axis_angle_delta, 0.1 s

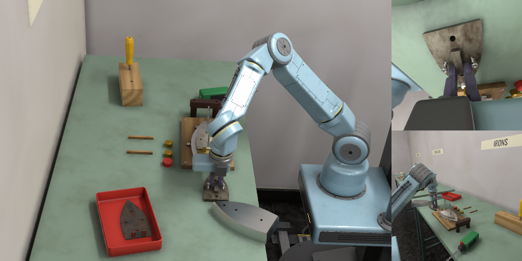R 499 214 23, 0 -6 -100, 100 0 0, 11. Base. Camera 660 1634 1165, -5 -83 -56, -100 2 6

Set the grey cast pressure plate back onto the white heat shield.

position: 0.0 0.0 0.9; rotation: 0.32 -0.91 0.27 0.1; gripper: 0.0
base: 0.0 0.0 0.0
